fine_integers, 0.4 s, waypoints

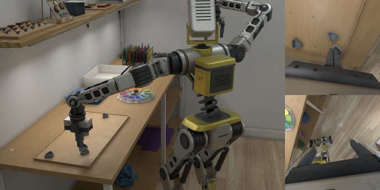R 340 -317 1154, 0 0 -100, 0 -100 0, 110. L -9 670 859, 0 0 -100, -70 -71 0, 1. Base. Camera -1305 1032 1588, 83 -43 -36, -47 -88 -2
34042,-31718,115404,-31414,-4,-4,11000,-937,67044,85878,29049,-11944,47,93,0,0,0

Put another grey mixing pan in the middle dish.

34050,-31736,115396,-31408,-5,-1,11000,10996,56346,87259,28426,-13455,-61,0,13,-4,-1
